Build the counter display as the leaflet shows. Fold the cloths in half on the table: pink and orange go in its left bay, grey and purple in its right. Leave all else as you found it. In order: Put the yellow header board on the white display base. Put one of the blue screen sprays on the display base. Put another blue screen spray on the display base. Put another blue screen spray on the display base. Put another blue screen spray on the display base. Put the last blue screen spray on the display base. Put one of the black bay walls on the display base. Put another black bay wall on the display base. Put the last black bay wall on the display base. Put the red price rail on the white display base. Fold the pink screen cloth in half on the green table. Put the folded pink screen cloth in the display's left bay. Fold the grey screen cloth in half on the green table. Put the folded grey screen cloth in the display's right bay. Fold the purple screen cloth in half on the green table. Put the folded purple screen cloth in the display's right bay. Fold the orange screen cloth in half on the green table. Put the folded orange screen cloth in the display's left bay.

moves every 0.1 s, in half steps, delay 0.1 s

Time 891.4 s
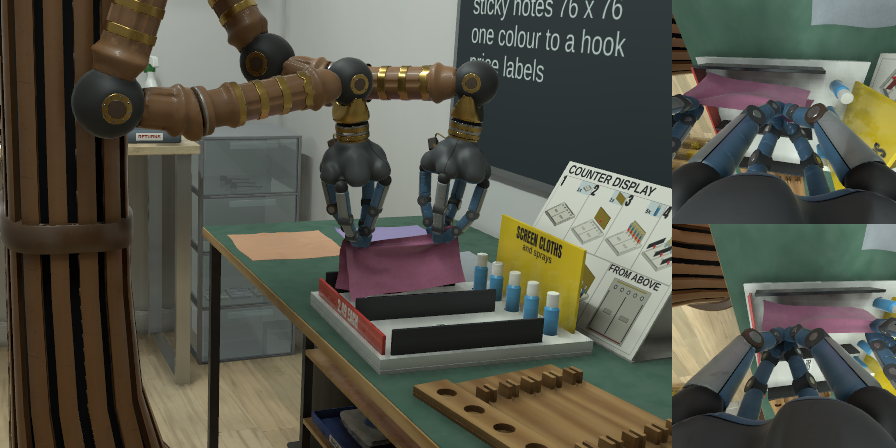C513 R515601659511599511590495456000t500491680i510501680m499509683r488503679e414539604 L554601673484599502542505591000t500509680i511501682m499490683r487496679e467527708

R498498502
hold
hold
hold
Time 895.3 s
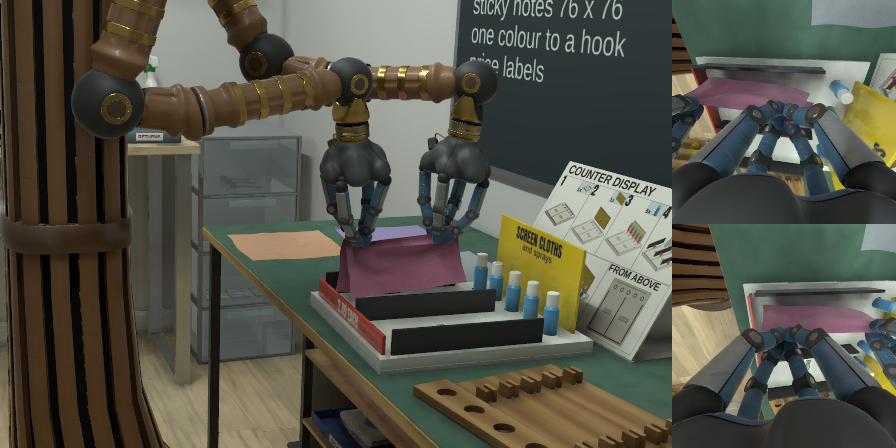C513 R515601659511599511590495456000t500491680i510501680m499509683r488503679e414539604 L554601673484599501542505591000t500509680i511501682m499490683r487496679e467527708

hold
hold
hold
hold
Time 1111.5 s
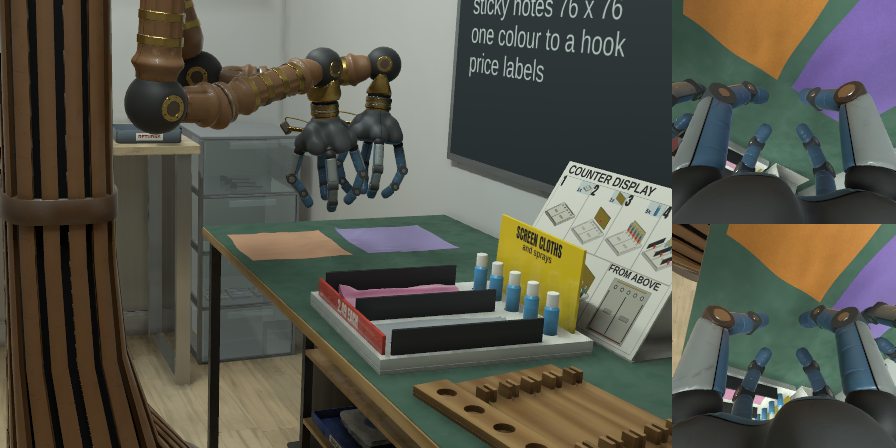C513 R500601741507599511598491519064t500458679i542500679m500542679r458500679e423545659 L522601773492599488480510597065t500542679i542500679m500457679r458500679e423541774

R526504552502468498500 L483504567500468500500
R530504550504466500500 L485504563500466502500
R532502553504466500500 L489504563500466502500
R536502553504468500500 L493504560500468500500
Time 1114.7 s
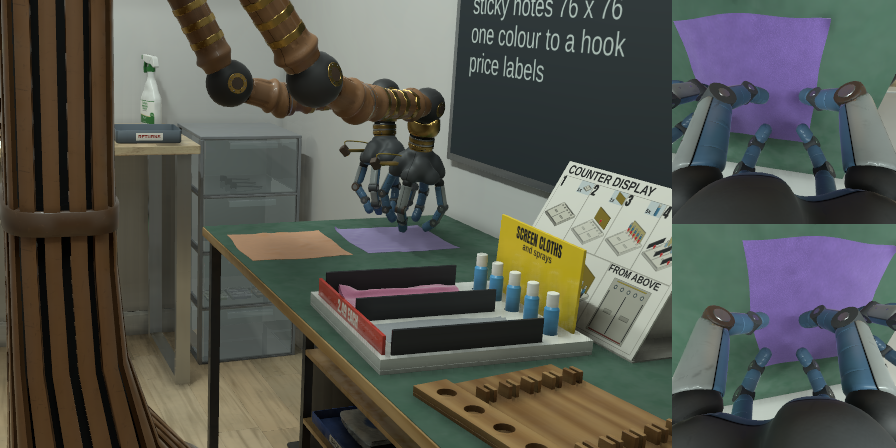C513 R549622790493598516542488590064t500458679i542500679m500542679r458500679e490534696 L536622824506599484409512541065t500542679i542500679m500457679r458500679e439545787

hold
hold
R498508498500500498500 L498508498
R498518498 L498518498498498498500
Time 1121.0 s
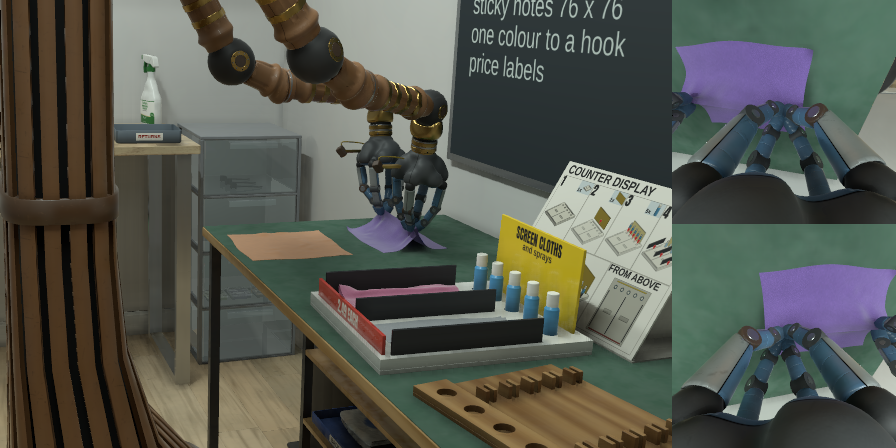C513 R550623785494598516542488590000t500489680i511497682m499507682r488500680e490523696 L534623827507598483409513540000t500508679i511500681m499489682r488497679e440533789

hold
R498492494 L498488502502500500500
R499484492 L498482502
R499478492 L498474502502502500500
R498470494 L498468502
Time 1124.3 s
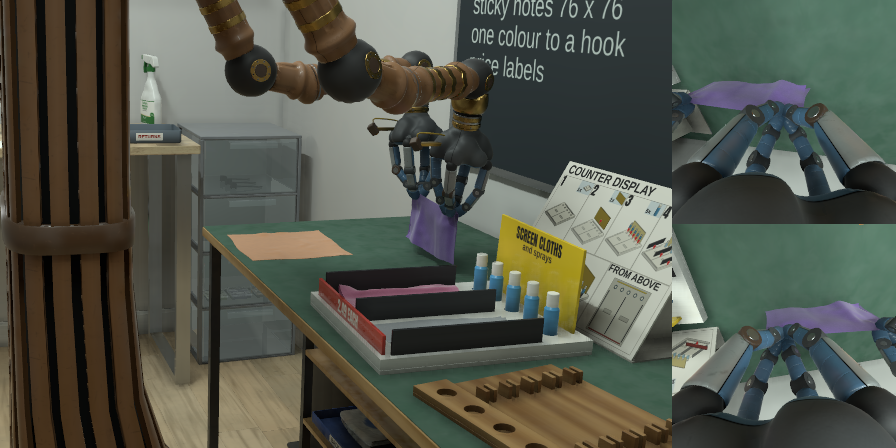C513 R568602734494598516542488590000t500489680i511497681m499507682r488500680e506526643 L552602777506598484410512541000t500508679i511500681m499489682r488497679e455534740

B500466499
B500477499
B500489500
hold
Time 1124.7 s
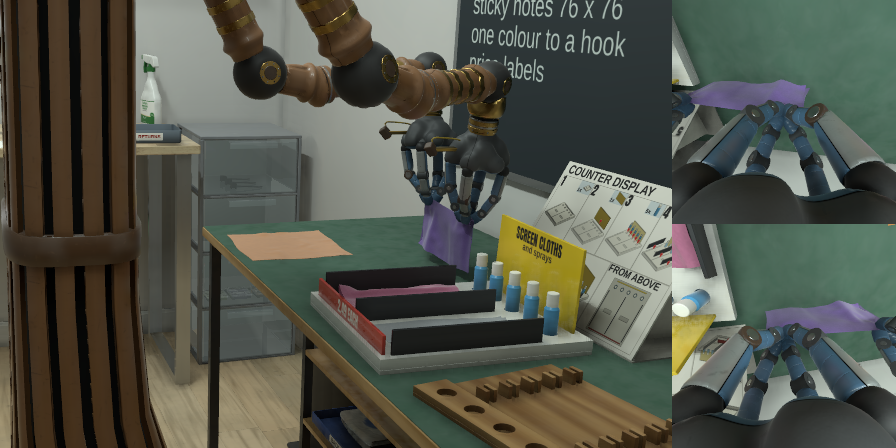C513 R573602720494598517543487590000t500489680i511497681m499507682r488500680e511526628 L558602763506599484410512541000t500508679i511500681m499489682r488497679e461534725

hold
hold
hold
hold
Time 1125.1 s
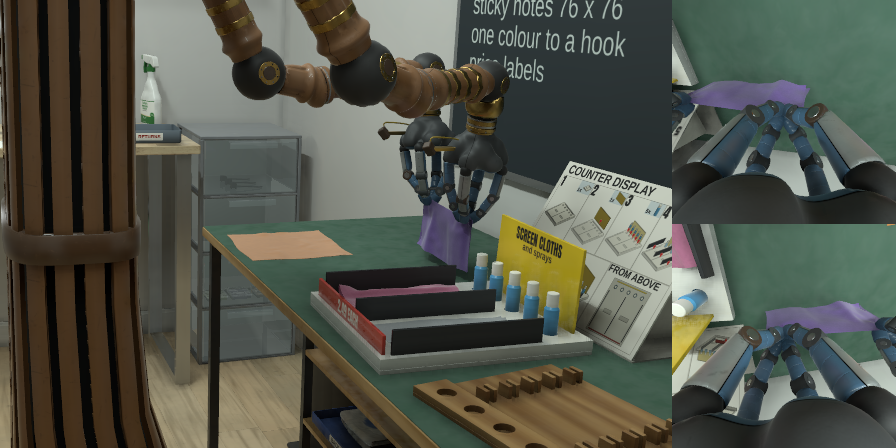C513 R573602722494599516542488590000t500489680i511497681m499507682r488500680e512526628 L557602765506598483410513541000t500508679i511500681m499489682r488497679e461534724

hold
hold
hold
hold
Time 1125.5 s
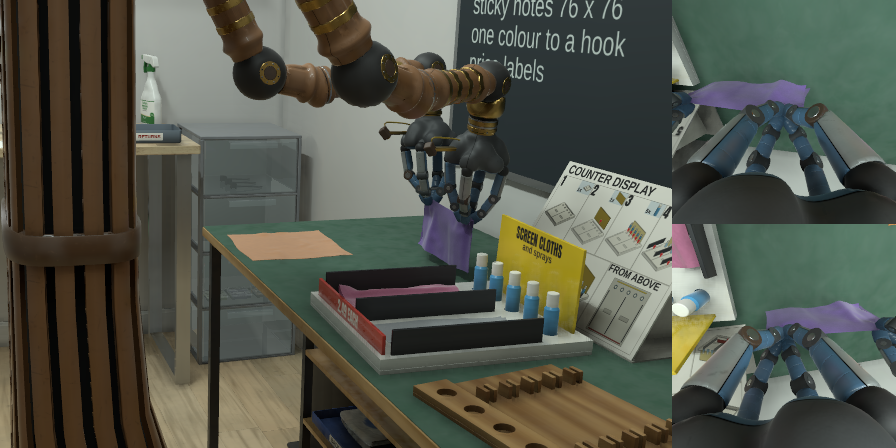C513 R573602721494598516543488590000t500489680i511497681m499507682r488500680e512526628 L557602764506598484410512541000t500508679i511500681m499489682r488497679e461534724

R494500496500500500500 L492500497
R490502493500498500500 L486502493500498500500
R487504487 L481502493
R481504485 L477504490
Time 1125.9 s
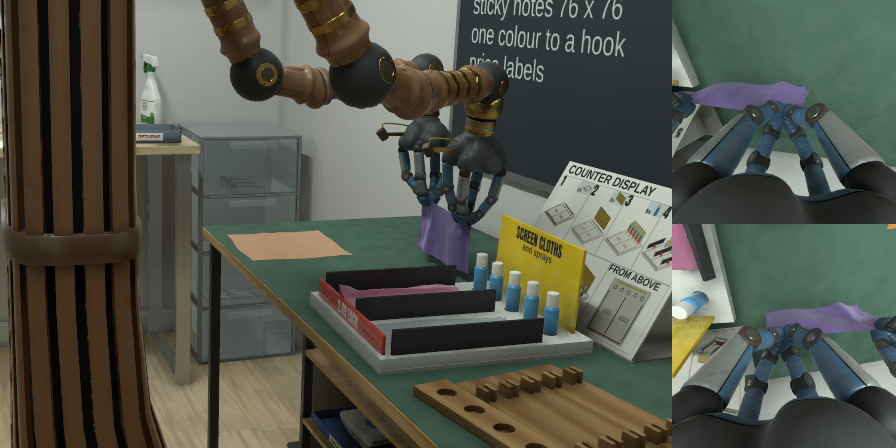C513 R572603721494598516542488590000t500489680i511497681m499507682r488500680e511526628 L556603764506598484409513540000t500508679i511500681m499489682r488497679e460535724

R473508484 L473508488
R469512484 L469512488
R463516483 L461514487
R459518481 L457516485
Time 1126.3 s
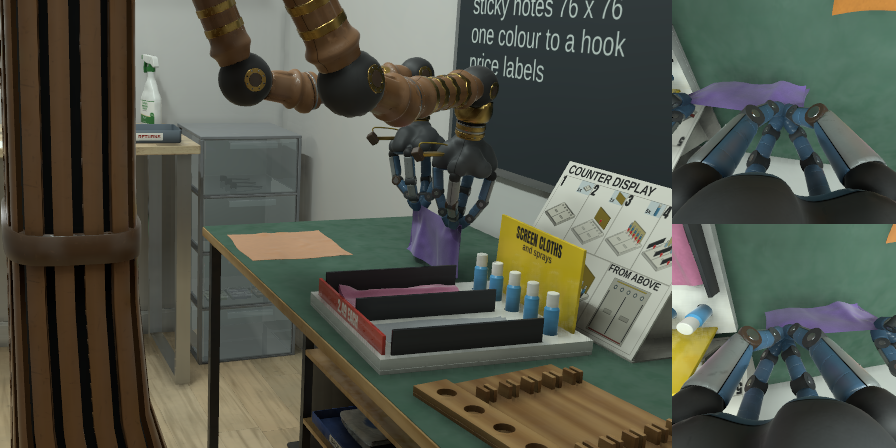C513 R566605718494598516542488590000t500489680i511497681m499507682r488500680e506530625 L550605761506598484409513540000t500508679i511500681m499489682r488497679e454537722

R457518479 L455518485
R457518479 L457518485
R457518479 L457516483
R459518479 L455516483
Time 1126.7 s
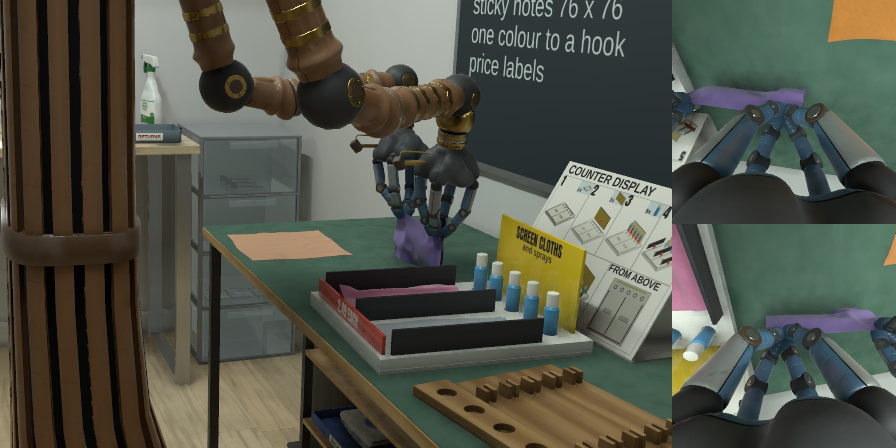C513 R556609715494598517542487590000t500489680i511497681m499507682r488500680e499534620 L541609758506598484409513540000t500508679i511500681m499489682r488497679e445541719

R459516479 L455516483
R457516479 L457516485
R457518481 L457518485
R457520481 L455518485
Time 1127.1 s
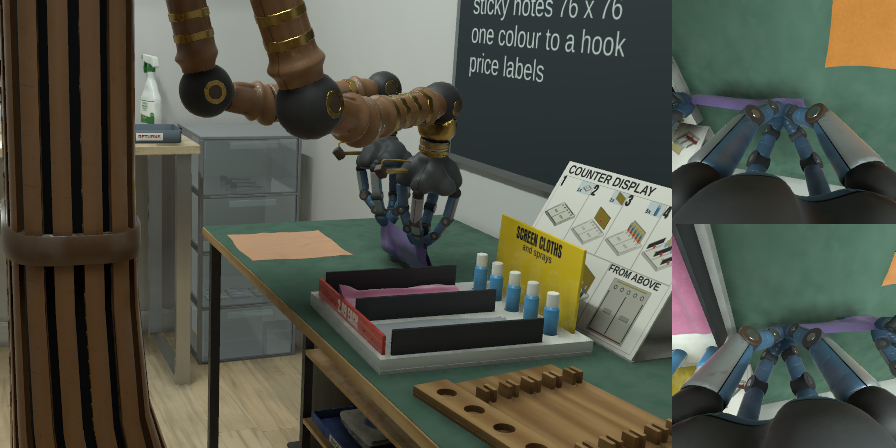C513 R547613711494598517542487590000t500489680i511497681m499507682r488500680e491538616 L531613754506598484409513540000t500508679i511500681m499489682r488497679e436543716

R459520479 L455518485
R459520479 L457520483
R459522481 L459522485
R459524481 L459522485
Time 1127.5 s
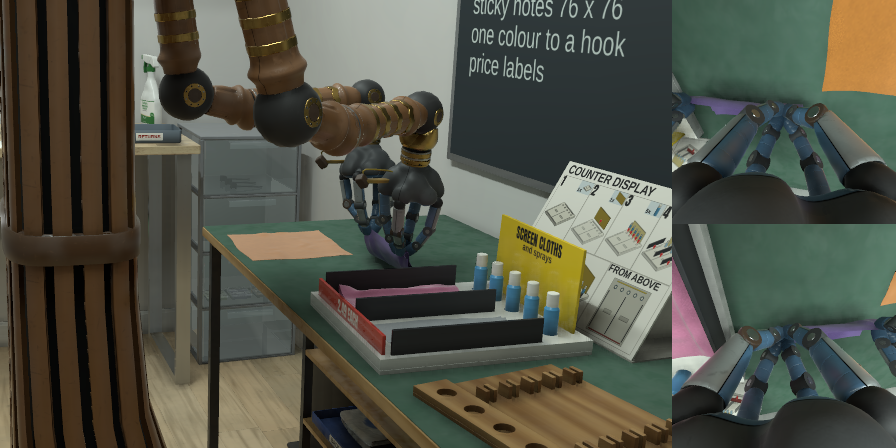C513 R538618708494598516542488590000t500489680i511497681m499507682r488500680e482541612 L522618751506598484409513540000t500508679i511500681m499489682r488497679e426545713

R459524481 L459522485
R461524481 L459522485
R461524481 L459524485
R463524481 L461524485
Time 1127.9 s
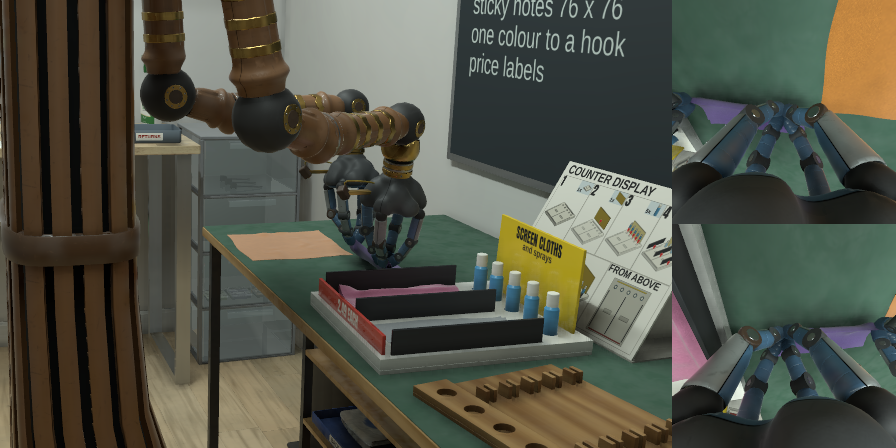C513 R529624705494598516542488590000t500489680i511497681m499507682r488500680e475543609 L514624748506598484409513540000t500508679i511500681m499489682r488497679e418545711

R467524483 L465524487
R471522486 L469520490
R477518486 L475518490
R481516489 L481514493
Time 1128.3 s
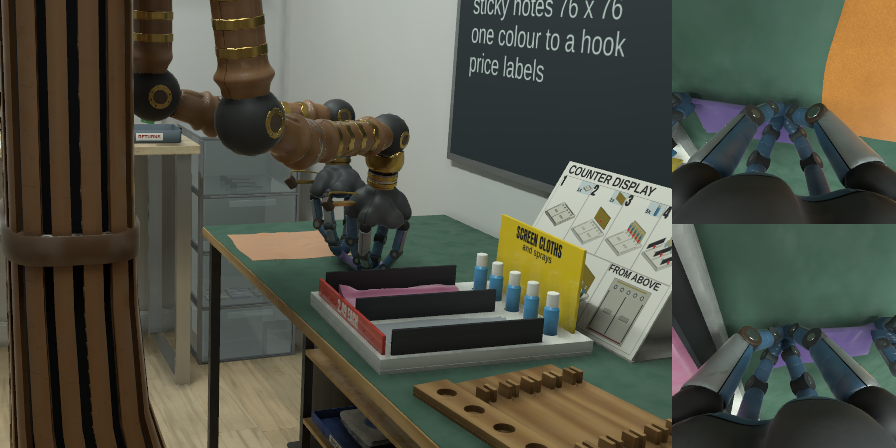C513 R522629702494598516542488590000t500489680i511497681m499507682r488500680e469544606 L507629745506598483409513540000t500508679i511500681m499489682r488497679e411545709

R489512491 L484512495
R490508493 L488508497
hold
hold
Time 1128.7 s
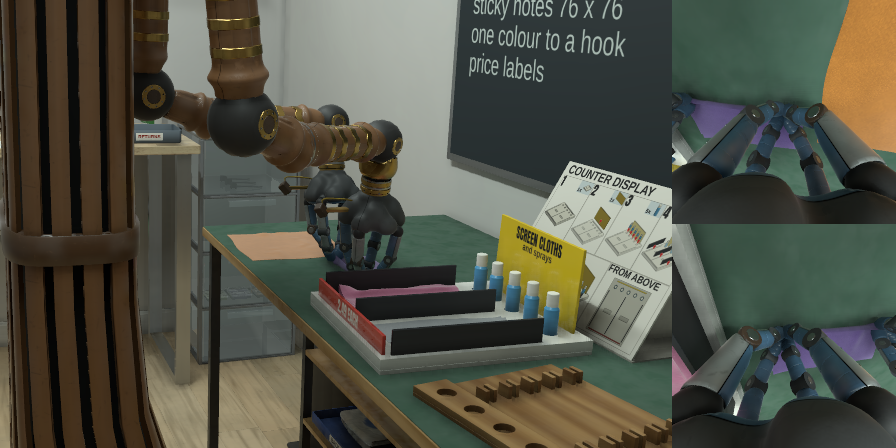C513 R520631701494598516542488590000t500489680i511497681m499507682r488500680e466545605 L504631744506598483409513540000t500508679i511500681m499489682r488497679e408545708

hold
Rt500519487i471503478m501468480r528500480 L498498498t500484488i471500478m501530478r526503482
R498498500t500500495i493503490m501492492r506500492 Lt500503497i493500491m501507491r506503493
Rt500481499i522503500m501521498r482500498 L498498496t500522500i522500500m501478500r479503501
R498498502t500474500i526503500m501531498r474500500 L500498496t500529501i526499500m501473500r473503501
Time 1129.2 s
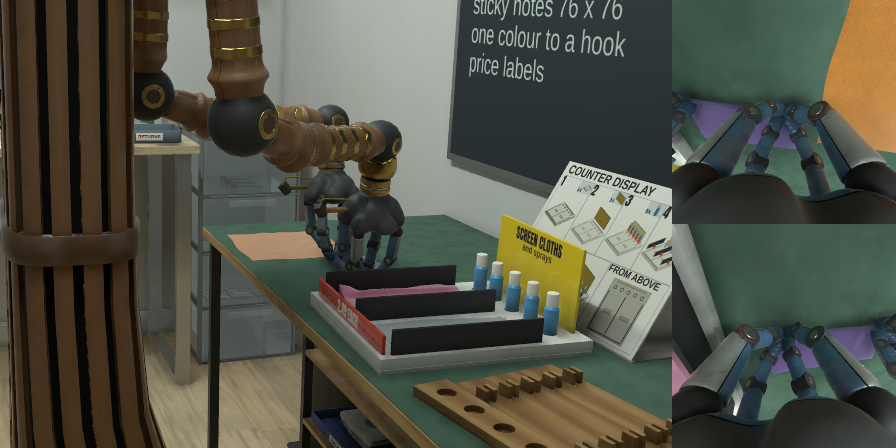C513 R520631701494598516542488590001t500487678i511498678m499507682r486500678e466545605 L504631744506598484409513540003t500511677i513501679m499488679r486498678e408545708

R496498502t500477501i531502501m501534499r472500502 L500496494t500526502i529499500m501470500r473501502
R496498504t500487500i516500499m501522499r484500501 L500496494i515500499m500484499r486500500
R498496504t500495500i506500500m500509499r494500500 L500496494t500504500m500494499r495500500
R498496502 L500496494i501500500
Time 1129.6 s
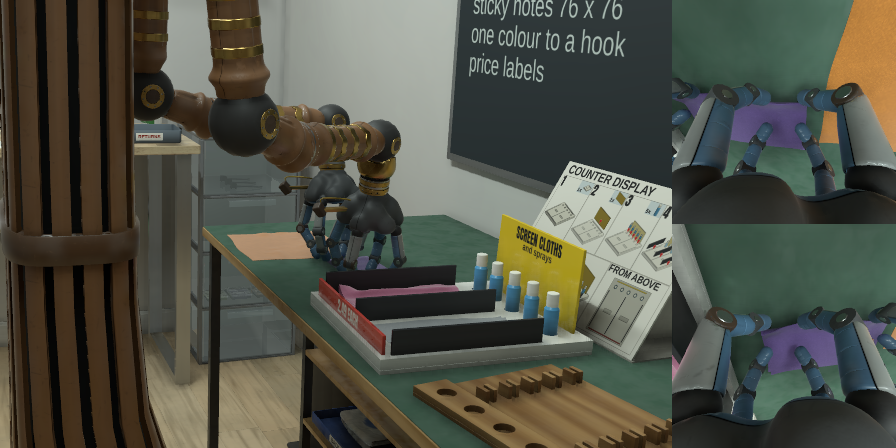C513 R519631702494599516542488590058t500461678i540500678m500539679r460500679e466545605 L504631743506598484409512540060t500540679i540500679m500460679r460500679e408545708

R496494502 L500494494
R496490504m500499500 L501492492
R498488506 L501488492
R498486506 L501484492
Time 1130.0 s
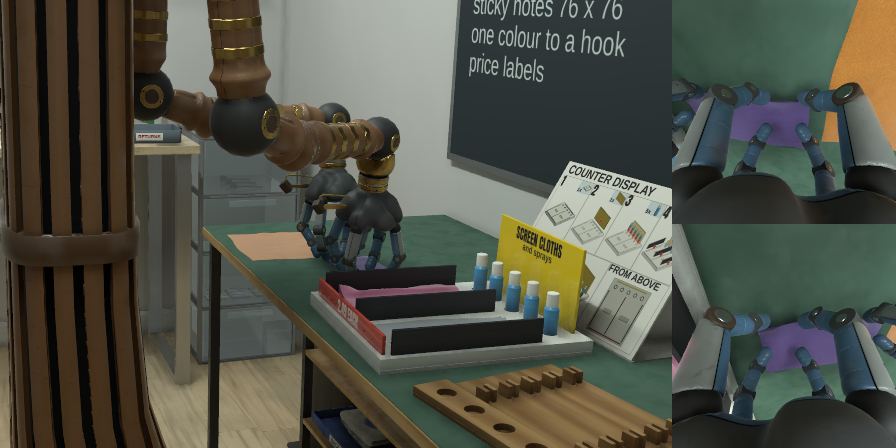C513 R519629704494599516542488590060t500460679i540500679m500540679r460500679e467545606 L505629741506598484409512540060t500540679i540500679m500460679r460500679e407545708

R495482508 L503482492
R495480508 L503482490
R495480508 L501480490
R495480508 L501480492
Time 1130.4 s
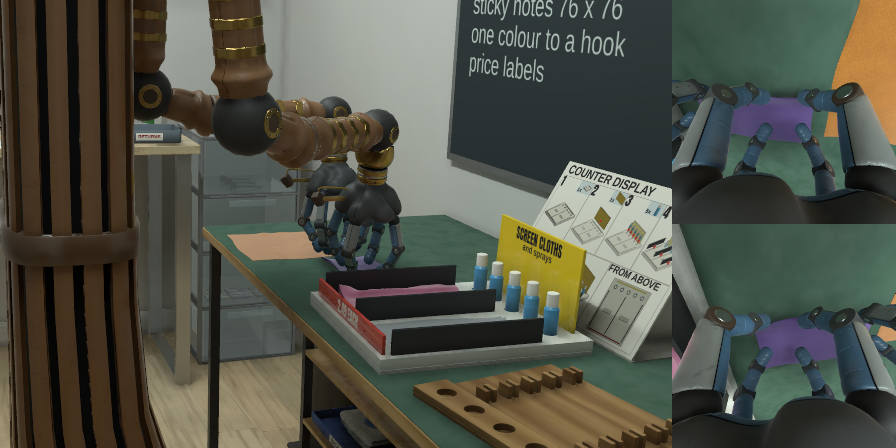C513 R518626705494599516542488590060t500460679i540500679m500539679r460500679e467544606 L505626740506598484409512540060t500540679i540500679m500460679r460500679e407545708

R496482506 L503482492
R496486504 L503484492
R498490502 L500490494
R498492502 L500494496
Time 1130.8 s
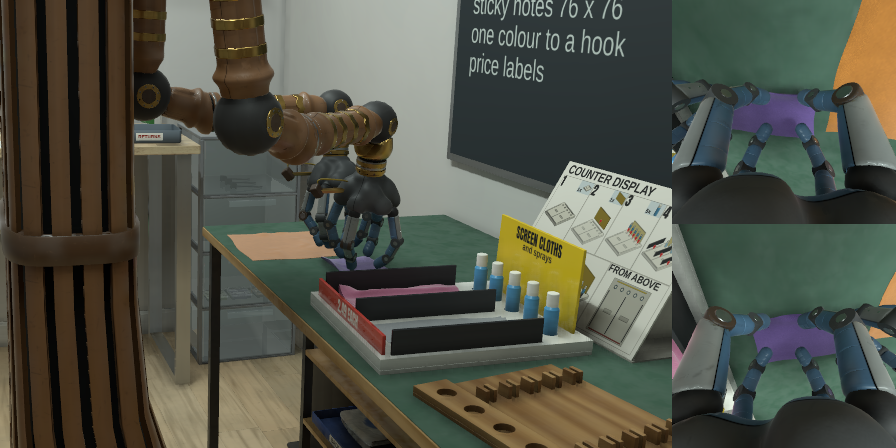C513 R518623707494599516542488590060t500460679i540500679m500539679r460500679e468544607 L506623739506598484409512540060t500540679i540500679m500460679r460500679e406545708

R498496500
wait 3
L498498498
R500498496
hold
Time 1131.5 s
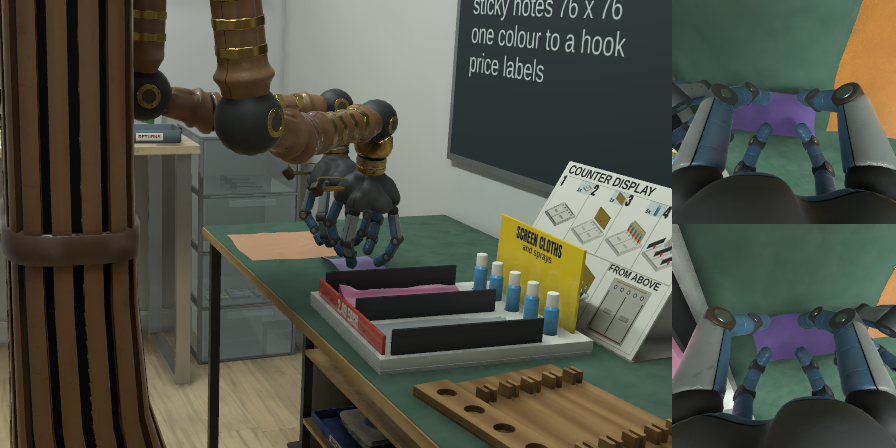C513 R518622707494599516542488590060t500460679i540500679m500539679r460500679e468544607 L506622739506598484409512540060t500540679i540500679m500460679r460500679e406545708

hold
hold
R492506495502500498500 L494506496500500498500
R488514493504500496500 L488514493498500494500
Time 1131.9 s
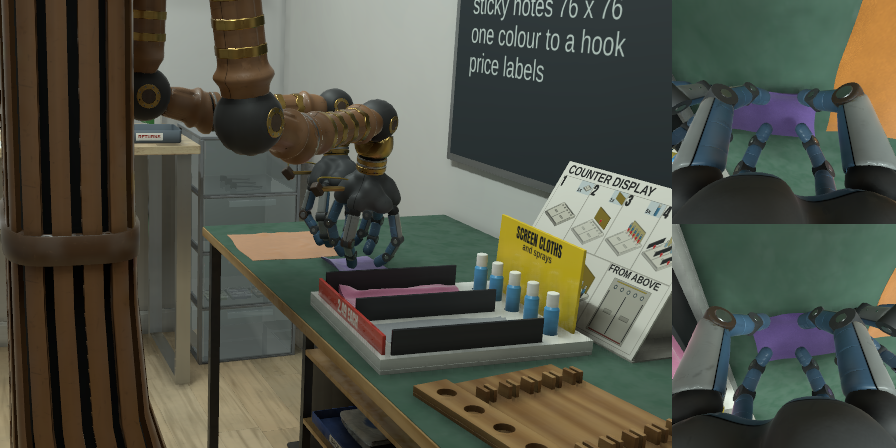C513 R518622707494598516542488590060t500460679i540500679m500539679r460500679e468544607 L506622738506598484409513540060t500540679i540500679m500460679r460500679e406545708

R484522493506500496500 L484522493498500494500
R484526493506500496500 L484526495500500494500
R489526491504500496500 L488526495500500494500
R494522494504500496500 L492522495
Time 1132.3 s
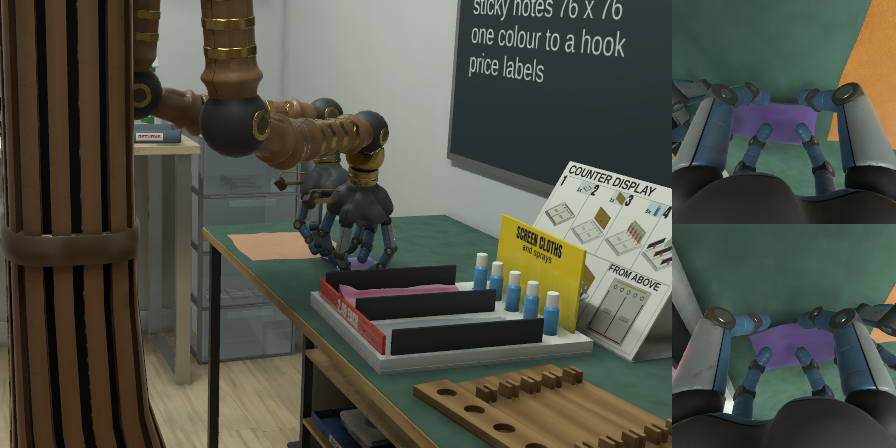C513 R515628706497598520541483589060t500460679i540500679m500539679r460500679e462545604 L503628737511598483410517540060t500540679i540500679m500460679r460500679e401545706

R496518496 L496518498500500498500
R496514498 L496514498
R498510498 L498510498
R498508498 L498506498
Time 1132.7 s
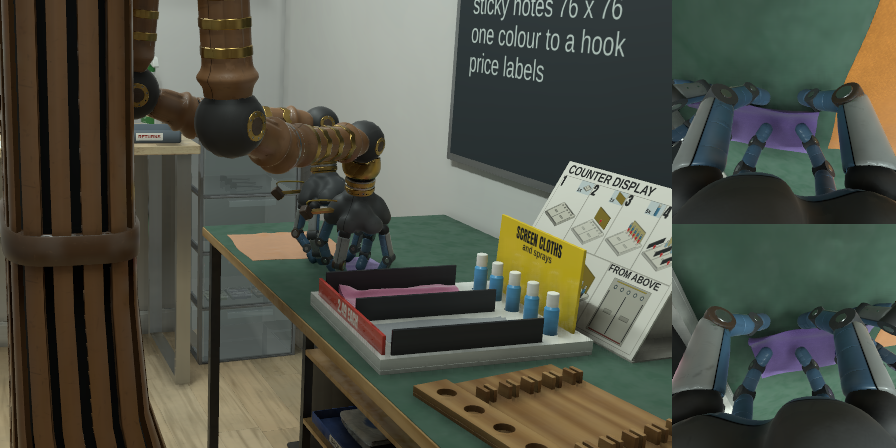C513 R514632706498598521541482589060t500460679i540500679m500539679r460500679e461545603 L502632737512598483410518540060t500540679i540500679m500460679r460500679e401545706

hold
R500502500
hold
hold
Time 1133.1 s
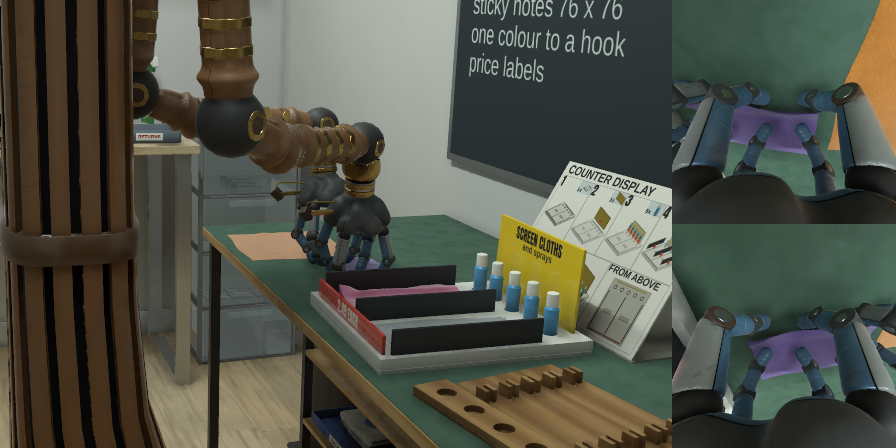C513 R514632705498598521541482589059t500460678i540500679m500539679r460500679e462545603 L502632737512598483410518540059t500539678i540500679m500460679r460500679e401545706

R500502498t500501501i497500500m500498500r503500500 L500502500498500498500t500499501i498500500m500502500r503500500
R502502496502500498500t500504501i494500500m500495500r505500500 L502502502t500497501i496500500m500505500r505500500
R504502496 L504504504500500496500t500496501i496500500r505500500
R506502496t500504500i494500500m500495500r505500500 L504504504t500496500i496500500m500505500r505500500
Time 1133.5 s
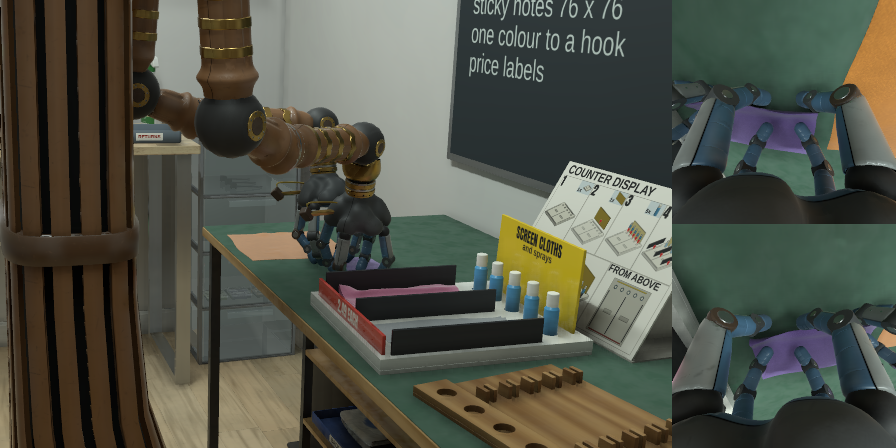C513 R514632705498598521541481589053t500464679i536500679m500537679r463500679e462545603 L503632738512598483410518540053t500536678i538500679m500463679r463500679e401545706

R508502497t500505500i494500500m500495500r505500500 L504502504t500496500i496500500m500505500r505500500
R506502496t500504500i494500500m500495500r505500500 L504502504t500497501i496500500m500505500r505500500
R506502496t500504501i494500500m500495500r505500500 L502502504t500497501i495500500m500505500r505500500
R504502496t500504501i494500500m500495500r505500500 L502502504t500497501i495500500m500505500r505500500
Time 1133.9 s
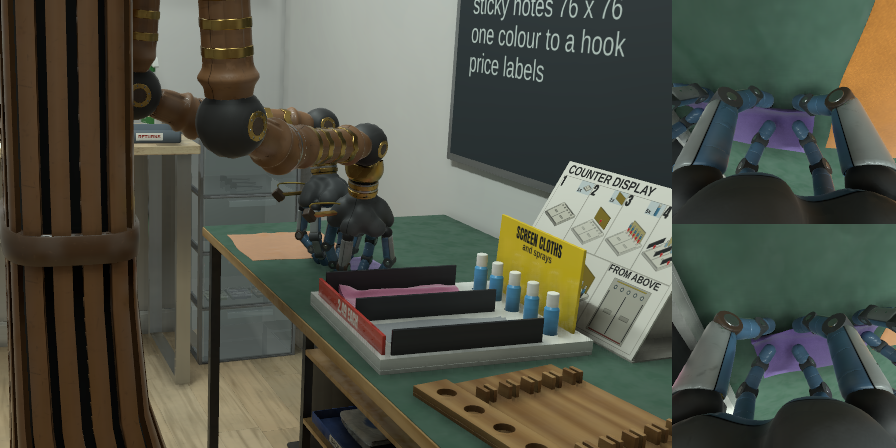C513 R516632705498598521541481589041t500470678i529500679m500531679r468500679e462545603 L503633739513598483410519540041t500529678i533500679m500469679r469500679e402545706

R504502496t500504501i494500500m500495500r505500500 L504502504t500497501i495500500m500505500r505500500
R506502496t500505500i494500499m500495500r505500500 L504502504t500497501i495500500m500505500r505500500
R506502494t500505500i494500499m500495500r505500500 L504502504t500497501i495500500m500505500r506500500
R506502494t500505500i494500500m500495500r505500500 L504502504t500497501i495500500m500505500r506500500
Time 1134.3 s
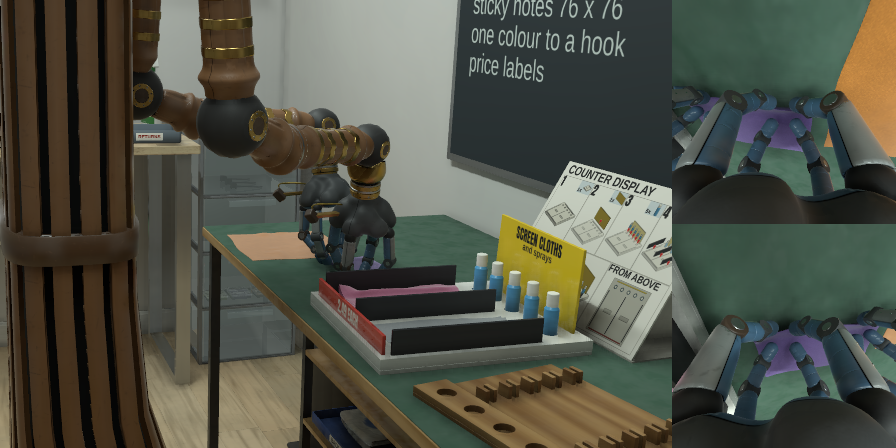C513 R517633704498598522541481589029t500476679i522500679m500525679r474500679e462545603 L504633740513598483410519540029t500523678i527500679m500474679r474500679e403545707

R504500496t500504500i495500500m500494500r506500500 L504502504t500497501i495500500m500505500r506500500
R504500496t500504501i495500500m500494500r506500500 L502502504t500497501i495500500m500506500r506500500
R504500496t500504501i494500500m500494500r506500500 L502502504t500496501i495500500m500506500r506500500
R506500496t500504500m500494499r506500499 L502502504t500496501i495500500m500506500r506500500
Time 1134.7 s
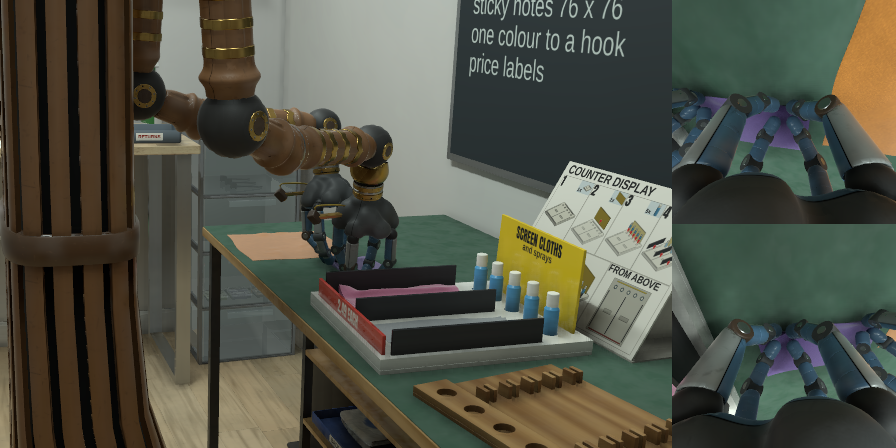C513 R519633704498598522541481589016t500483679i517500679m500519679r481500679e462545603 L504633742513598483410519540017t500517678i522500679m500480679r481500679e404545707

R506502496t500505500i494500500m500494500r506500500 L502502504t500496501i494500500m500506500r506500500
R504502496t500505500i493500499m500494500r506500500 L502502502t500496500i494500499m500506499r506501499
Rt500505500i493500499m500494500r506500500 L502502500500500500500t500495500i494500499m500506499r507501499
Rt500505500i491499500m500493499r507500499 Lt500495500i494500500m500506500r505501499
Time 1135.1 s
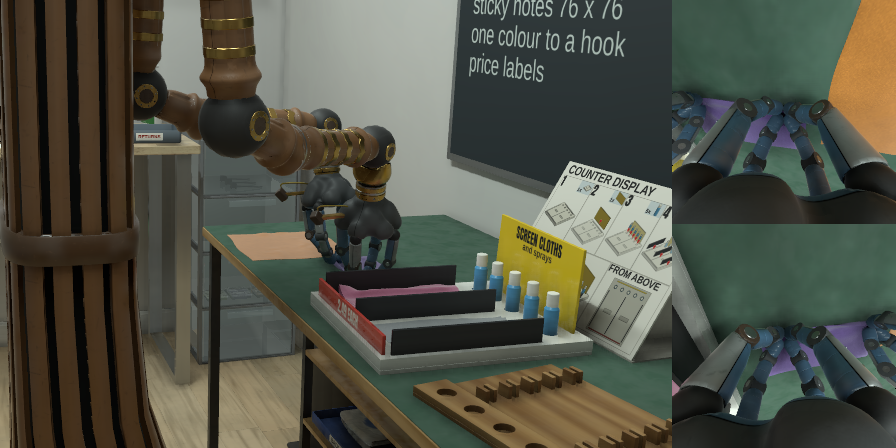C513 R520633703498598522541481589005t500488679i512501681m500513680r486500680e463545604 L505633743513598483410519540006t500512679i515500679m500487679r486499680e405545707

Rt500506499i490499499m500491500r503500498 Lt500499499m500506499r502502498
Rt500508499i490500498m500490500 Li494500500m500508501
Rt500509499m501490498 Lt500500499i492500499m500509500
Rt500510497i487500494m501487494r511499495 Li491500501m500509499r503502499
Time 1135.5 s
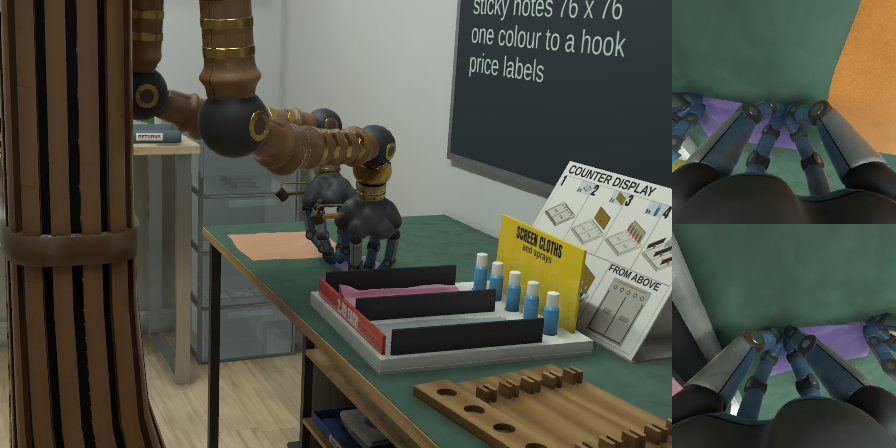C513 R520633703498598522541481589000t500491681i511501684m499511684r485501681e463545603 L505633743513598483410519540002t500512679i512500681m500490682r486499680e405545707

Rt500515490i473499486m501473486r523499488 Li489499499r502501499
Rt500522484i461498476m502463477r532499480 Lt500494497i488499492m501513493r509500495
Rt500523483i458498473m501460474r534500477 Lt500486492i477499483m501526486r520500488
Lt500479487i467499474m501536477r529500480
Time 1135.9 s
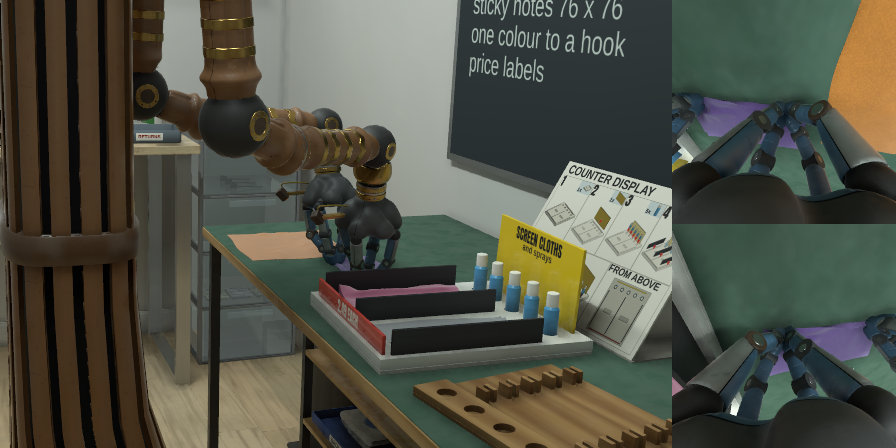C513 R520633703498598522541481589000t500493680i510501684m498508683r488499680e463545604 L505633743513598483410519540000t500512679i510501683m498492683r487500679e405545707

Lt500479486i466499474m502538475r531500479
hold
R498500498 L498500500t500480487
R498496500 L498496500
R498492500 L500490498
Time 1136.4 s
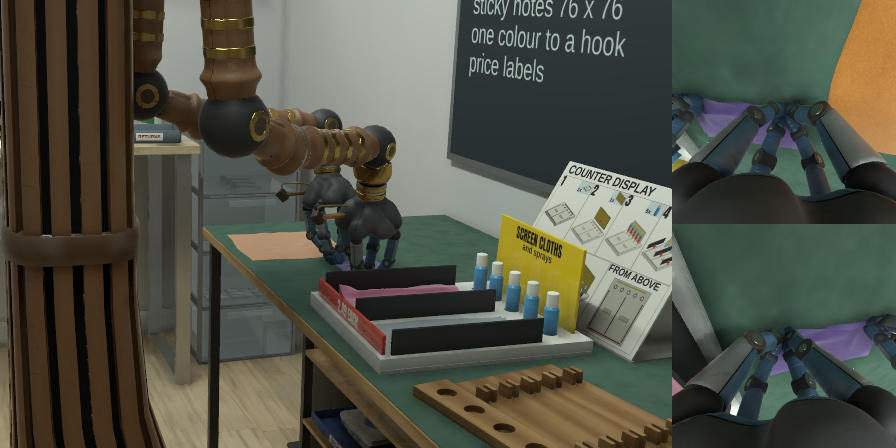C513 R520633703498598522541481589000t500493680i510501684m498508683r488499680e463545603 L505633743513598483410519540000t500510678i509501681m499493682r488500679e405545707

R498484500498500502500t500521486i463499477m502465478r531501480 L500482498500500502500t500482489i469499478m501533479r527500482
R500478500t500515491i472499485m502474486r522501487 L500476498502500504500t500488493i478499486m501524487r518500489
R502472500496500504500t500512493i476499488m502479489r519501490 L504472498502500506500t500491495i482499489m501520490r515500492
R504470500496500506500t500515491i473499485m502475486r522501487 L504472498499500508500
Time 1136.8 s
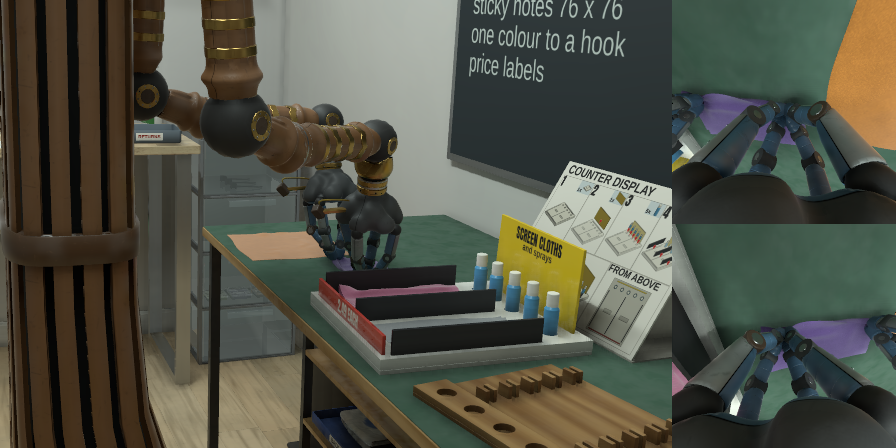C513 R520630703497598521541482589000t500492680i510501684m498508683r488499680e463545604 L505630743512598483410518540000t500511679i510501681m499493682r488501679e405545707

R506472500496500504500t500517490i470499483m502472484r525501485 L504472500500500506500t500489494i479499487m501522488r517499490
R504476500494500504500t500519488i466499480m502469481r528501482 L504476500502500506500t500490494i481499488m501520489r515499491
R500486500t500507495i487499491m502489492r512501494 L502486500
Rt500508495i487499490m502489491r513501494 Lm501519490
